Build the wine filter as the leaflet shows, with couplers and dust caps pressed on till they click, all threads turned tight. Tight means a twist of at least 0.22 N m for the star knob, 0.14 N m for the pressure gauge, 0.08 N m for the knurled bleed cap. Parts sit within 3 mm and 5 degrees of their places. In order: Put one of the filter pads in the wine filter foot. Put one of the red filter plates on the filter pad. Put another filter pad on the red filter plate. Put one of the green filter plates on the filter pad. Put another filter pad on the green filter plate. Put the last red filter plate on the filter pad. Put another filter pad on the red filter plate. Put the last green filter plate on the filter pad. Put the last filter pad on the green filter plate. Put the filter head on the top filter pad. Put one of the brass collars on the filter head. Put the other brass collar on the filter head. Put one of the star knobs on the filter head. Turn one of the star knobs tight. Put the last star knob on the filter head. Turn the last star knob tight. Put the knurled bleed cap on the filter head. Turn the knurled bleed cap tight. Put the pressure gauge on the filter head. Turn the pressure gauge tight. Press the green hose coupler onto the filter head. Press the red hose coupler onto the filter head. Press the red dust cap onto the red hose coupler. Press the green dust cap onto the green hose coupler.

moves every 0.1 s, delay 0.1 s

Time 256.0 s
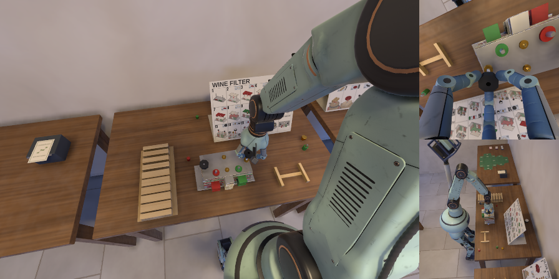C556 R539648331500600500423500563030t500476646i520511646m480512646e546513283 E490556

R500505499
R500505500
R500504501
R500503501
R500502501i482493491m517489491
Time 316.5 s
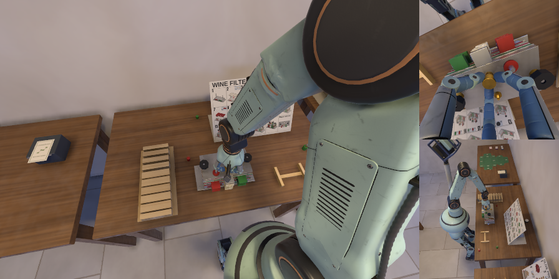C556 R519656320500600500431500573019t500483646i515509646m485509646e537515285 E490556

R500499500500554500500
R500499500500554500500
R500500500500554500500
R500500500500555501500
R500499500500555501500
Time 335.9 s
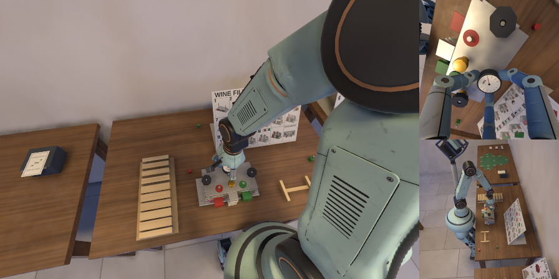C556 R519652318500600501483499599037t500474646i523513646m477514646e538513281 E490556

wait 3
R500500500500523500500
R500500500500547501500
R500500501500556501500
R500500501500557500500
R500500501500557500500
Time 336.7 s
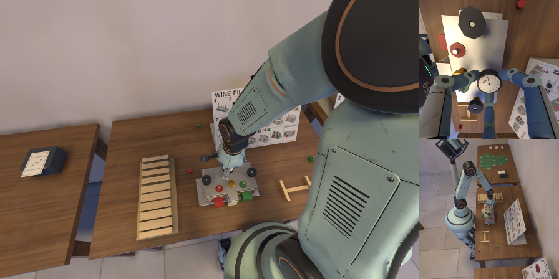C556 R519652318500600501538499593037t500474646i523513646m477514646e538513281 E490556

R501500501500556501500
R501500500500557501500
R500500500500557500500
R500500500500557500500
R501500500500557501500t500511495i486494494m512492495
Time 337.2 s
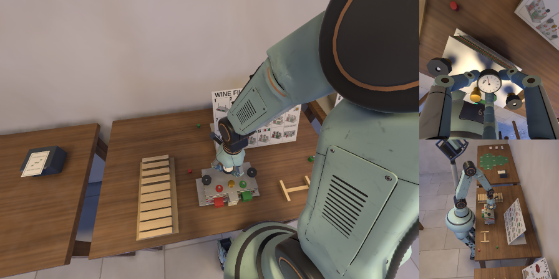C556 R519652318501600500599499510037t500474646i523513646m477514646e538513281 E490556

R501500500501557501500t500504499i495498499m504497499
R500500500500549500500t500499500i501500500m499501500
R500500500500510500500t500497500i503501500m498502500
R500501500500467500500t500497500i503502500m497502500
R500501500500447500500
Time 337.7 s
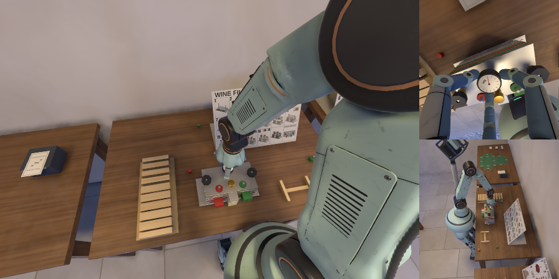C556 R519652318500600500578500437042t500471646i525514646m475515646e538513281 E490556

R500500500501444500500
R500500500501444500500t500498500i501501500
R500500500500444499500i501501500m499500500
R500500500500445499500
R500500500500444500500
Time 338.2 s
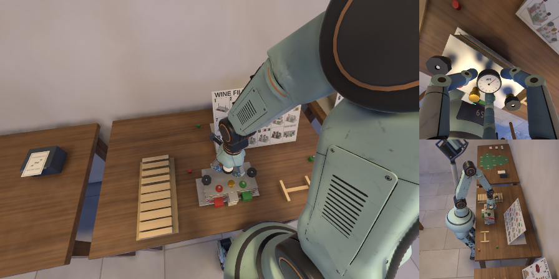C556 R519652318500600501594500534047t500468646i527516646m473516646e538513281 E490556

R500500500500443500500
R500500500500445500500
R500500500500444500500
R500500500500445499500
R500500500500444499500
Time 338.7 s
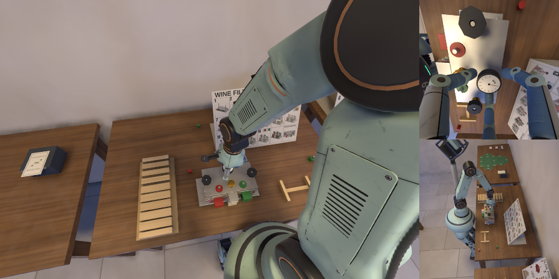C556 R519652318499600500516500599048t500468646i528516646m472516646e538513281 E490556

R500500500500443500500
R500500500500445500500
R500500500500445500500
R500500500500444500500
R500500500500445499500
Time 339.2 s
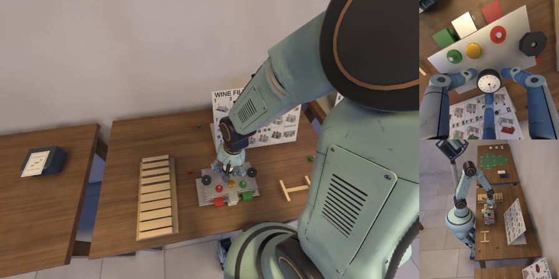C556 R519652318499600499422500562048t500468646i528516646m472516646e538513281 E490556

R500500500501444499500
R500500500500444500500t500504500i496498500m503498500
R500500500500445500500
R500500500500449500500t500504500i496498500
R500500500500468500500t500500501i499499500m500499500
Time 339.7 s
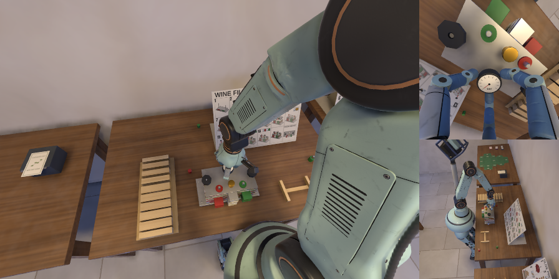C556 R519652318500600499408499462043t500471646i525515646m474515646e538513282 E490556

Rt500505498i493495497m507496498
Rt500511496i486491494m514492495
Rt500514494i482489491m518490492
R500500500500504500500
R500499500500524500500
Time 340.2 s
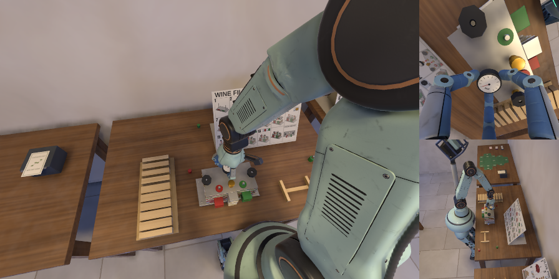C556 R519652318500600499422499438038t500473646i523514646m476513646e538513282 E490556

R500499500500545500500
R500499500500554500500
R500499500500556500500
R500499500500557500500
R500499500500557500500
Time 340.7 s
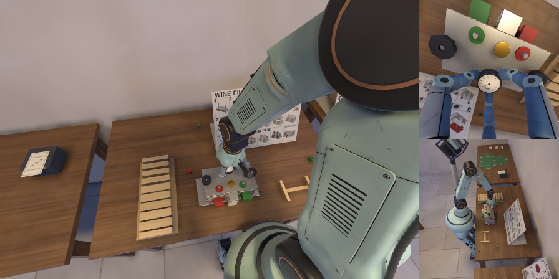C556 R519653318500600500400500509038t500473646i523514646m477513646e538513282 E490556

R500499500500557501500
R500499500500557501500
R500499500500556500500
R500500500500555500500
R500500500500555501500
